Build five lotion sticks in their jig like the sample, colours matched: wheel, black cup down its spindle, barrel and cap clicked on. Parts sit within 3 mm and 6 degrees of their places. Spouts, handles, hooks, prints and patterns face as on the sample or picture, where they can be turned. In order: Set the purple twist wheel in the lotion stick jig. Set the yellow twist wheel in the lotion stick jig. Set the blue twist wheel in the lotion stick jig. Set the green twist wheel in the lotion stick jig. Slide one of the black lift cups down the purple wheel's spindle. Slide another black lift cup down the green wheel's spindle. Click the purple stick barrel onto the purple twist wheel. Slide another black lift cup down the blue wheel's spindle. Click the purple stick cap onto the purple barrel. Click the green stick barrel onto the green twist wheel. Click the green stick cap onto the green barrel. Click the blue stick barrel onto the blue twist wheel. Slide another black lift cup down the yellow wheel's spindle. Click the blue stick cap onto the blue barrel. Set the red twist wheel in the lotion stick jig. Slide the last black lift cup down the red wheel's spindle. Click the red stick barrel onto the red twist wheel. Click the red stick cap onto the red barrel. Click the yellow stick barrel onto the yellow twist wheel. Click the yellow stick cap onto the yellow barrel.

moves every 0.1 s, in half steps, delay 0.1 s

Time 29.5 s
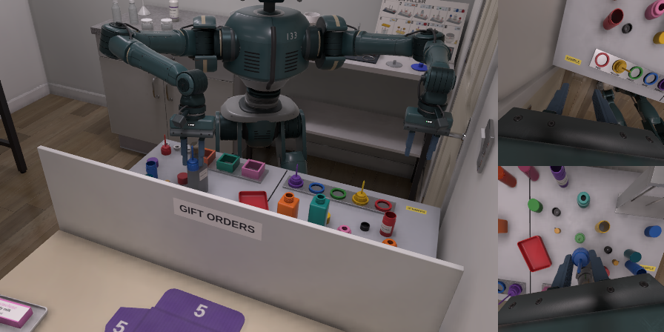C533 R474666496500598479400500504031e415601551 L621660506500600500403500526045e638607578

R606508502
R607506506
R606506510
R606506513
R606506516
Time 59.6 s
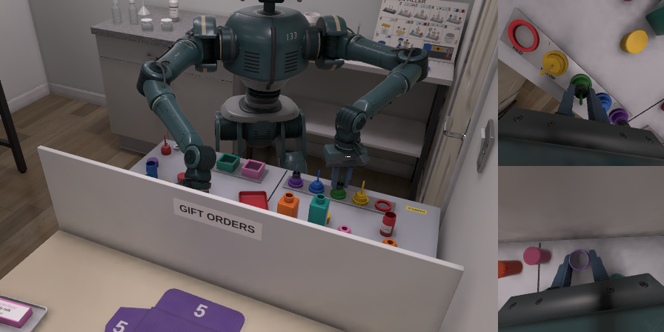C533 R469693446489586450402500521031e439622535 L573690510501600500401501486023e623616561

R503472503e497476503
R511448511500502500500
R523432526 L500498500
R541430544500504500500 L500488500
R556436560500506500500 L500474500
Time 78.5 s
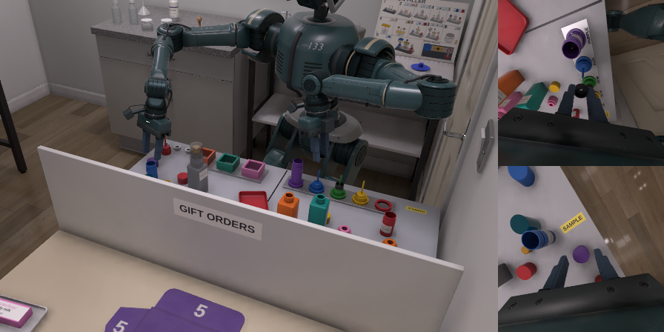C533 R429690544486598484426500567049e436622626 L558672515515597481578500562023e612609486

L500516500
L500508500
L500504500
hold
hold
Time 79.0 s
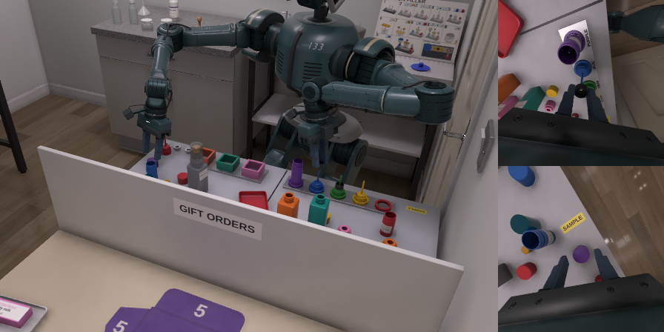C533 R429690544486598484426500567049e436622626 L558676515515597481578500562023e611610486

hold
R500512500 L500504500
R501524499 L499510499
R501532499 L499514499
R500534500 L500516500e494500500
R501528501 L500518500
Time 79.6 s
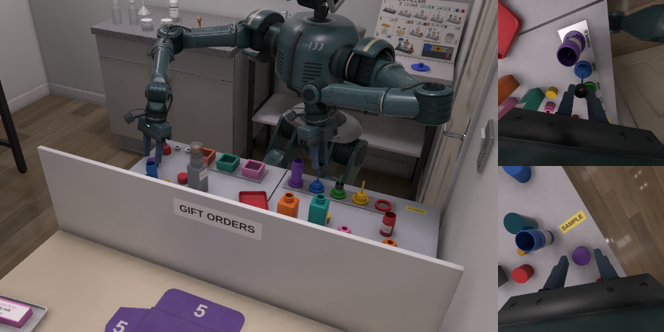C533 R429695543486598484426500567049e436625625 L557678515515597481579500562023e611611485

R500518500500500500475 L500522500
L500528500
L500532500
R500500500 L500532500
L500530500
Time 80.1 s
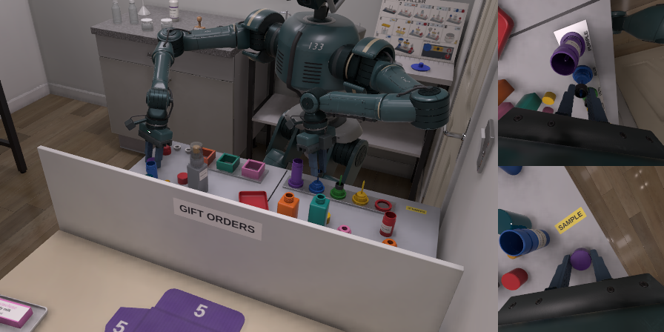C533 R429699544486598484426500567034e436626624 L557685515515597481579500562023e609614485

L500524500
L500518500
L500510500
hold
hold
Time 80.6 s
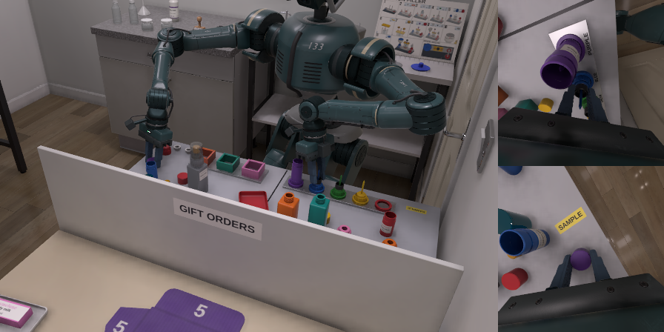C533 R429699544486598484426500567034e436626624 L557690515515597481579500562023e608616484

R500490500e499486501 L500502500500500500514
R503474500 Le497496500
R514450497500498500500e499474504
R530434493500496500500e500476500 L500496500
R555434490501494499500 L501488501
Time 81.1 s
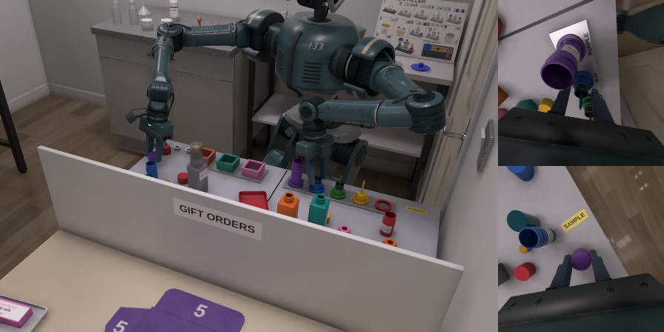C533 R432690543486598484425500566034e436621625 L558690515515597481579500562037e608616484

R578434485500492500500 L500472500
R592446482500490500500 L497448497
R596456480500488500500 L496428493
R600466482501486499500 L490412479500502500500
R603470482501484499500 L485408465503506500500
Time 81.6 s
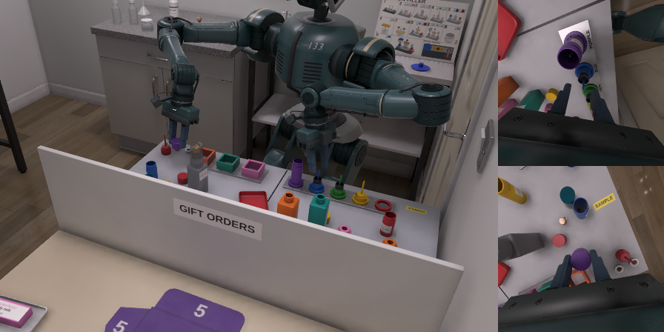C533 R453676538488598483420500560034e437615620 L557677514515597481579500562037e610611485

R603472479500484500500e520476449 L475416446504510501500
R603476479500486500500 L469430429504514501500e517476509
R605478480500484500500 L466446415503516503500
R605476480500484500500 L468462405504520504508
R605476480501484499500 L472480398506522503500
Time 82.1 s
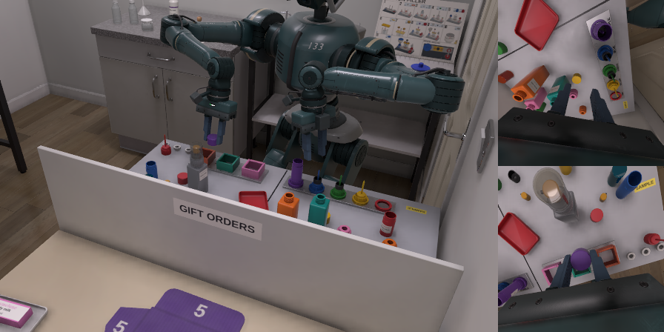C533 R484669532490598481411500546034e445609602 L548657494510598483586500550039e616605488

R603476479500484497500 L476492397507524504500
R603476479499484499500 L482500394507526504500
R605476480500484500500 L489504392507526504500
R605478480500486500500 L496504394506526503500e492504497
R605482480500486500500 L502504394506526503500e486498497
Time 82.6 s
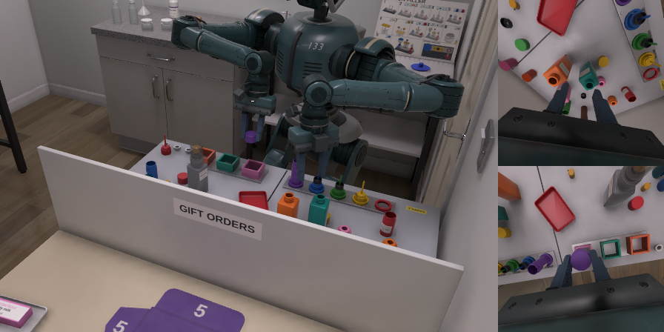C533 R512662527494598481406501533034e458605585 L545656465504599490596499530045e615607487

R605488480500486500500 L509506395507526501500
R605496480499486499500 L516510394507526501500
R595512482499488499500 L523516395507524501500
R576528486499490499500 L528524401507522501500
R550538490 L531538407506520500500
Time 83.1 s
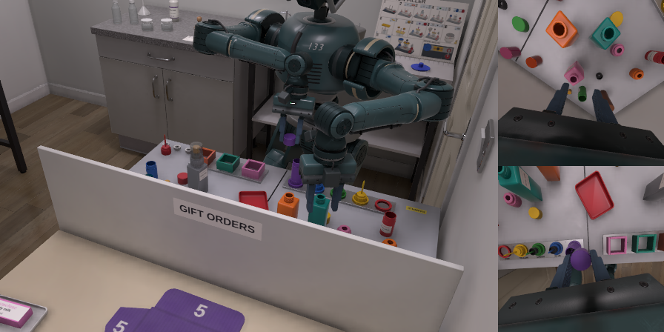C533 R538663522496598480402501522034e476605572 L550659438501600497600500508045e608609485

R527542493 L531550415503518500500
R511536497500500500500 L528562432501514499500
R503528500 L523568452501508499500
R500516500 L513564470500504500500
R500508500 L506554486
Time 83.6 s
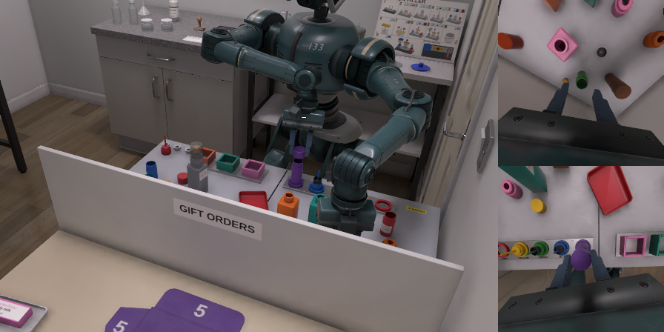C533 R542672521496598480402501521034e479609569 L557675422501600500600499497045e598617483

L503540494
R499502501 L500528497
L500518500
L500510500
L500504500
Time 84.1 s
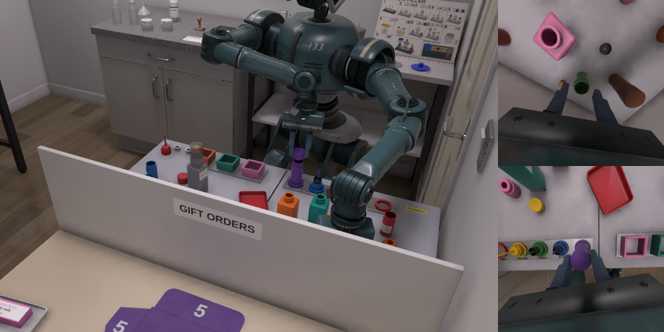C533 R541672521496598480402501521034e479610569 L557681421501600500600499497045e598620483

hold
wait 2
R501504499 L500510500
R500510497 L501520501
R499514499 L503530500
R500516500 L501536499
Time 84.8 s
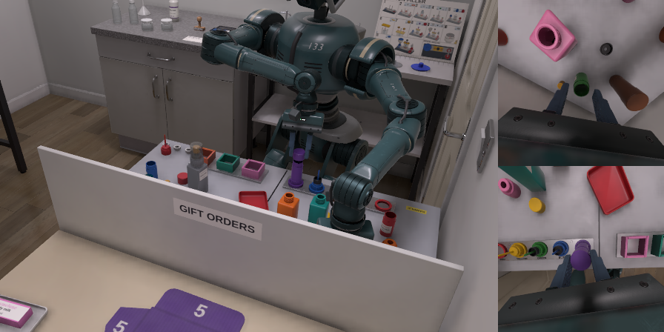C533 R541674521496598480402501521034e479611569 L557684421501600500600499497045e598622483

R500516500 L500538500
R500518500 L500534500
R500516500 L500526500
R501512501 L499516499
R500506500 L499506499
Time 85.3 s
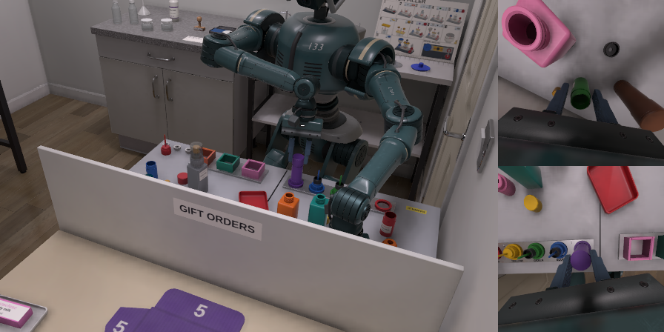C533 R541678521496598480402501521034e479613569 L557693421501600500600499497045e596625483

L500502500
R500502500
L500500500501500499476
L500500500
hold
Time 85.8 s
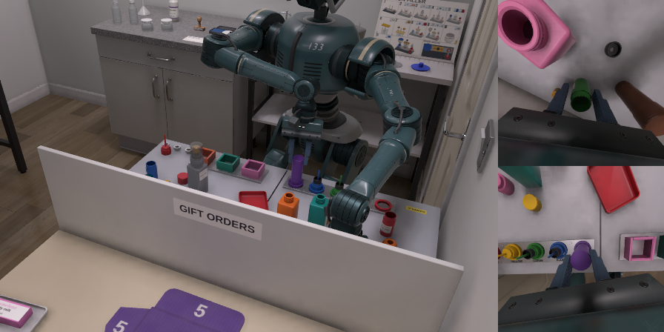C533 R542678521496598480402501521034e479613569 L557693421501600500600499497036e595626483

hold
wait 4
R500510500
R499516501
R499522501
R499526501
